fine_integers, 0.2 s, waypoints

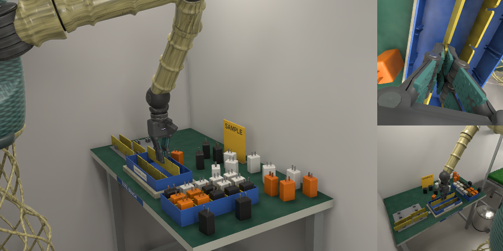R 590 -234 79, 0 1 -100, -94 35 1, 2. Base. Camera -499 -1354 674, 71 64 -29, 66 -75 -5
59031,-23354,7884,-17944,25782,105,219,0,0,0

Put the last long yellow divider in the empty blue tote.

59054,-23408,5850,-17951,25756,120,2,4,0,1
